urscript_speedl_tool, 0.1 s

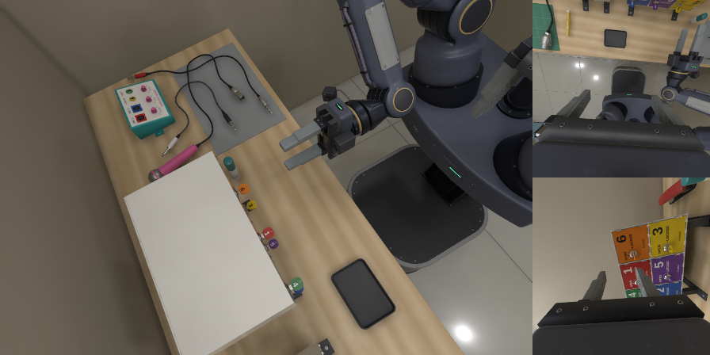R -15 507 267, -88 0 -48, 6 99 -10, 55. L 228 294 148, 0 100 0, -48 0 88, 110. Camera 1563, -11 91 40, 99 11 0

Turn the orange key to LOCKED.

halt
